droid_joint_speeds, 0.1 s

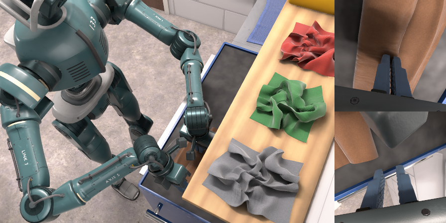R joints 71 44 -73 105 54 -82 -31, 547 -188 477, 47 -1 -88, 88 0 47, 19. L joints 68 1 -69 66 61 -98 -32, 514 -30 416, 1 0 -100, -100 0 -1, 4. Torso joints 498. Base. Camera 736 -403 1417, -34 39 -86, 86 49 -12

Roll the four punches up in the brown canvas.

[0.00, 0.00, 0.00, 0.00, 0.00, 0.00, 0.00, 0.82, 0.02, 0.01, 0.02, 0.03, 0.02, -0.04, 0.01, 0.94, 0.000, 0.000, 0.000, 0.00]
